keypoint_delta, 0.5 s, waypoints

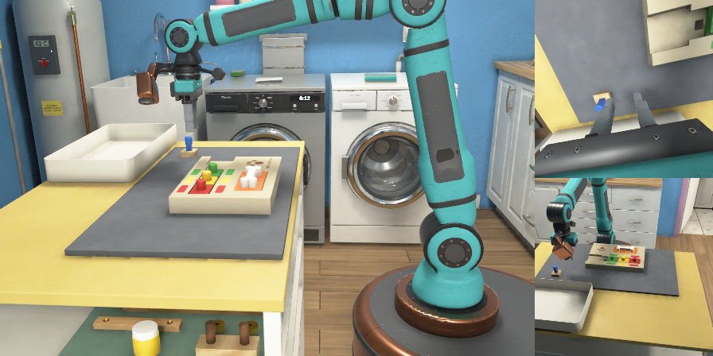R -203 275 1329, 0 100 0, -8 0 -100, 34. Camera 385, -1 30 95, 100 3 0

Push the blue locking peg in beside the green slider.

R479516563499499502499500502
